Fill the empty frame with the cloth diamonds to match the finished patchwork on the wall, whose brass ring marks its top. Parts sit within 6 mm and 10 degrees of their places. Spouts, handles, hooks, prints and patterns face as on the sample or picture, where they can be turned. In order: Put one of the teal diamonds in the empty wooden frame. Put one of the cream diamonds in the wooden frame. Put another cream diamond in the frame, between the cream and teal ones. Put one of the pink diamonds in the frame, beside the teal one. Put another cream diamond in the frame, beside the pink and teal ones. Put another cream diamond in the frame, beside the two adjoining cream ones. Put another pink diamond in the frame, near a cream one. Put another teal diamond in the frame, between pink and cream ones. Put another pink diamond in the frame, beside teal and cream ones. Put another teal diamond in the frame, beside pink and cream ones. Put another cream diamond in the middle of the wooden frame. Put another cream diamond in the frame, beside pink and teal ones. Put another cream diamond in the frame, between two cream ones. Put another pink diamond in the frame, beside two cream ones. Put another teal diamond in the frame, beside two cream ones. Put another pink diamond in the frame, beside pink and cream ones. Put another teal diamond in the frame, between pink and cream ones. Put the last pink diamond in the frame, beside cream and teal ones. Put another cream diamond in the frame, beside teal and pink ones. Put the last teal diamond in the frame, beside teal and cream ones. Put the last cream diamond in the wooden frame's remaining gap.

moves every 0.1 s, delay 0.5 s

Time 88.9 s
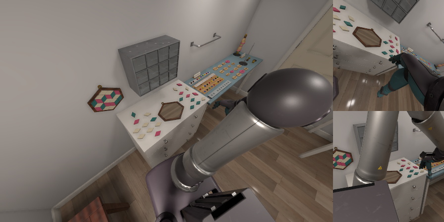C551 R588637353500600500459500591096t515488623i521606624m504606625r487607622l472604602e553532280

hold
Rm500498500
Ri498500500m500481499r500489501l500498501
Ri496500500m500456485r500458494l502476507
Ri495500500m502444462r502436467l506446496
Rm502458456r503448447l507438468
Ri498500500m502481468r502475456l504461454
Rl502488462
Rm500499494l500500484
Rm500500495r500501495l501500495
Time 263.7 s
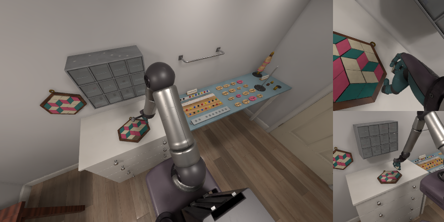C551 R461685379501600500452500588027t516518608i516576608m506543574r490540566l478539560e502554328

R519501529
R513503520
hold
R503501504
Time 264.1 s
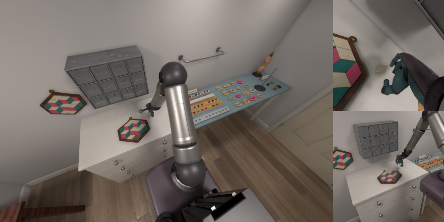C551 R471685396501600500451501587027t516518607i516576608m506543574r490540566l478539560e514558336

hold
hold
R497498497500496501500
R493496494500492501500
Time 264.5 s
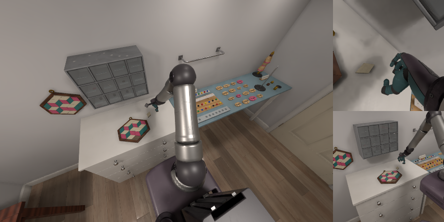C551 R477686406500600500452501587027t516518607i516576608m506543574r490540566l478539560e520562340

R488496490500488500500
R484498487501485500500
R480505483500483500500
R477512481500482500500
R477515482500482500500
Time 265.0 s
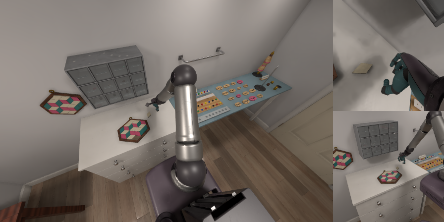C551 R477686406500600500449500586027t516518607i516576608m506543574r490540566l478539560e523563340

R480514485500483501500
R486511488500487501500
R491508492500490501500
R495504495
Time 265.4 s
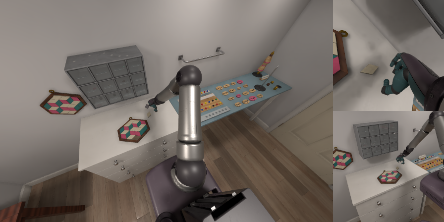C551 R471686402500600500435500576027t516518607i516576608m506543574r490540566l478539560e528566342

hold
hold
hold
hold
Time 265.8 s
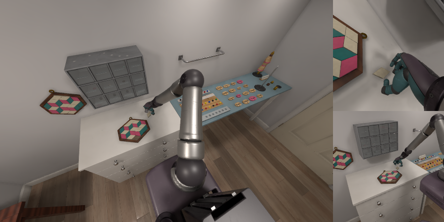C551 R465691397500600500422500562027t516518607i516576608m506543574r490540566l478539560e532572346

hold
hold
R501500499
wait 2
R501505499500499500500
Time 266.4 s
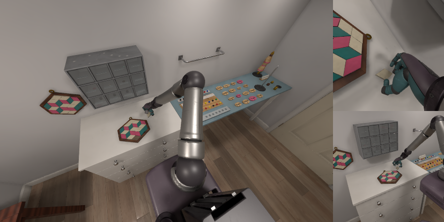C551 R464692396500600500420500560027t516518607i516576608m506543574r490540566l478539560e533573346

R502509499t500502500i500498500
R502511499t500503499i500498499m500500499r500500499
R501509499501499500500t501505500i501495500m499500500r501500500
R500506499t501507500m499500500r501500500
R500504499t500501500i500498500m500500499r500500499l501500499
R500501499500500500500t500501500i500496500m501500500r499500500l501500500
Rt501505500i500495500
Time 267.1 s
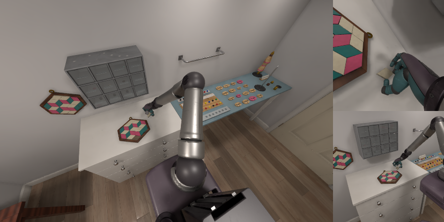C551 R464695396500600500419500559025t516519607i516575607m506543574r490540566l478539560e533575347

Rt501503500r500500501l500500501
Rt500499500i500499500
Rt500500499i501497499m500500499r500500499l500500499
R501499499t500501499m500500497r500500497l500500497
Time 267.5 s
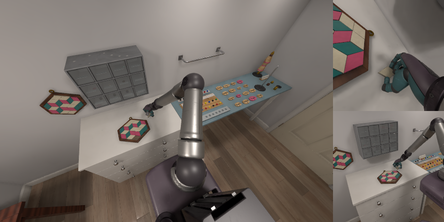C551 R464697396500600500419500558019t516523606i517571607m506543574r490540565l479539559e533577348

R501493499500501500500t500504499i500497499
R500486497500503500500i500497499m500500497r500500497l501500497
R497481489500509500500m500500497r500500497
R494480479500514500500m500500497l501501498
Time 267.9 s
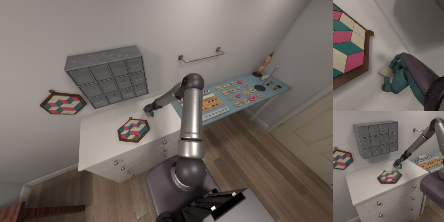C551 R464697396500600500419500558018t517523607i517569608m507543574r490540566l479539560e533577348

R490482467500519500500m500500497r500501498l500501498
R488484459500522500500
R486486453500523499500
R486488450500524499500i501496499m500501499r500501499
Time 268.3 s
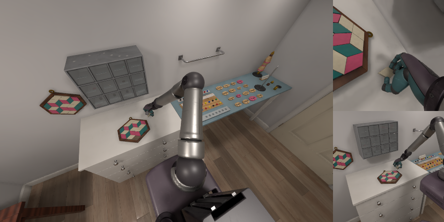C551 R464693395500600500421500561017t517524607i517568608m507544570r490540562l479539556e531572346

R486491448500524499500
R486493447500524500500e434483444
R486496447501524500500e439489442
R486498447501524499500e443494439
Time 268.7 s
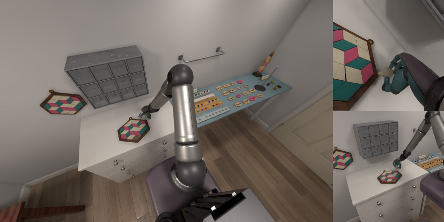C551 R460688382500600500438500579017t517524607i517568608m507544567r490541560l479540554e510558335

R486501446500524499500e446499436
R485502447500524499500e454502438
R487507451500523500500e463507449
R489510458500521500500
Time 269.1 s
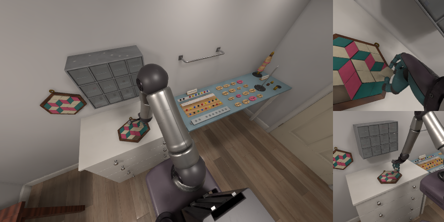C551 R455685365499600500464500593017t517524607i517568608m507544566r490542559l479540554e488551316

R493511468499517500500
R495509478499513499500
R498506488
hold
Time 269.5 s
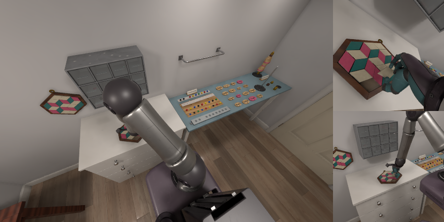C551 R449686347500600501492499600017t517524607i517568608m507544566r490542559l479540554e472551296

R501500498500501500500
hold
hold
R502503500
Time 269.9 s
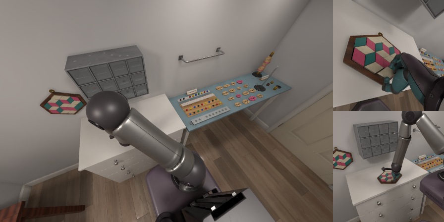C551 R447689338500600500509500600017t517524607i517568608m507544566r490542559l479540554e467553291

R502506501
R502509503
R500508504
R501506503
R501503502t500502499i500497499
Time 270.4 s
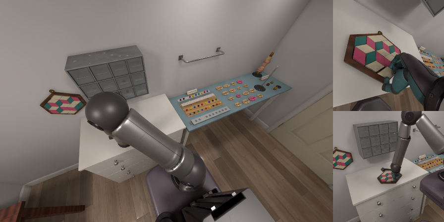C551 R447689338500600500510500599017t517524607i517568608m507544566r490542559l479540554e466554291

Rt500501500i500499500
R501501500t500499500i500501500
Rt500496500i500503500
Rt499494500i499505500
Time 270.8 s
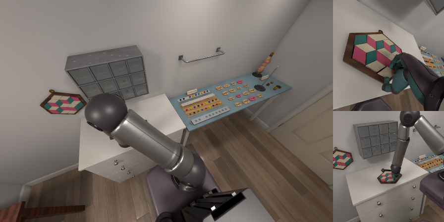C551 R447692339500600500510500599017t517524607i517568608m507544566r490542559l479540554e464556292

Rt499496500
Ri500504500
Ri500503500
R502498500t499496501i499509501m500500502r500500502l500500501
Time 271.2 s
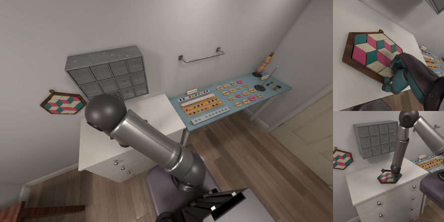C551 R447693339500600500510500599018t517524607i517569608m507544566r490542559l479540554e464557292

R502490500t499493505i498513506m500499505l500499502
R504480501i498513507m500499505l500498503
R509468503t500496504i499505505m500499505r500500502l501499503
R516460506i500498501l500500502e533469494
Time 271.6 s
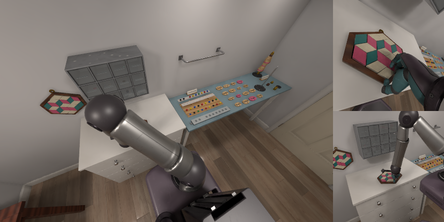C551 R447693339500600500510500600025t516519607i517573608m507544566r490542559l479540554e464557292

R524456510i500495499m500500502r500500502l500500502
R531457513r499500502
R533463514l500500502
R531469513r500500502
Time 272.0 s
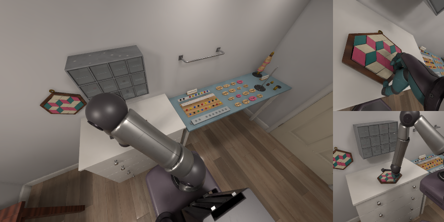C551 R448689339500600500510500599038t515512611i515587614m507543571r490541561l478539557e468552292

R524477510r500499501
R518483507r500499501
R511490504r500499501
hold
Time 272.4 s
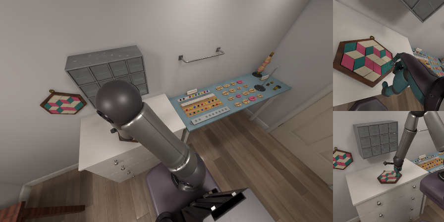C551 R455674343500600500510500600036t515512612i515583613m507543574r490541564l478539559e483541290

hold
hold
hold
hold
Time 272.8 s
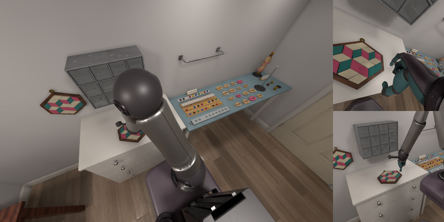C551 R463667347500600500510500600036t515512612i515583613m507543574r490541566l478539560e491536289

hold
R502499500
hold
hold
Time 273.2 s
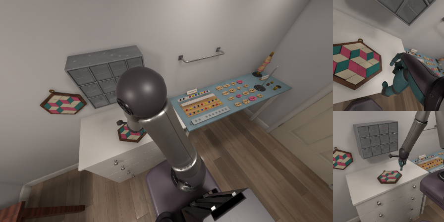C551 R464666347500600500510500599036t515512612i515583613m507543574r490540566l478539560e491536289

hold
hold
hold
hold
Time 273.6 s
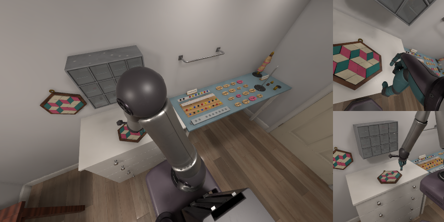C551 R464666347500600500510500599036t515512612i515583613m507543574r490540566l478539560e491536289

hold
hold
hold
hold
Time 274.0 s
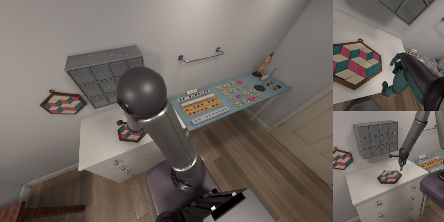C551 R464666347500600500510500599036t515512612i515583613m507543574r490540566l478539560e491536289

done
